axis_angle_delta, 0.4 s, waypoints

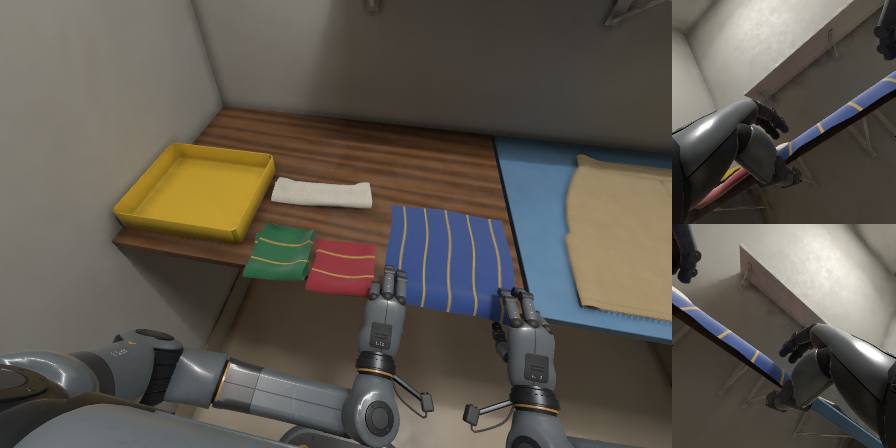R 418 -249 -1, 86 0 -50, 50 1 86, 59, tips 17 9 124, 27 85 125, 6 85 125, -13 40 66. L 420 -37 0, 86 0 -51, -51 -2 -86, 59, tips 17 -9 124, 27 -85 125, 6 -85 125, -13 -40 67. Base. Head 11 50. Camera 125 15 546, 62 13 -77, 20 -98 0

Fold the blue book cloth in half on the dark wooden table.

right position: 0.2 0.0 0.8; gripper: 5.4; thumb: 0.0 0.5 0.0; index: 0.0 0.0 -0.1; middle: 0.0 -0.2 0.0; ring: 0.0 0.0 0.0
left position: 0.3 0.0 0.8; gripper: 5.3; thumb: 0.0 -0.6 0.0; index: 0.0 0.2 0.0; middle: 0.0 0.2 0.0; ring: 0.0 0.0 0.0
base: 0.0 0.0 0.0
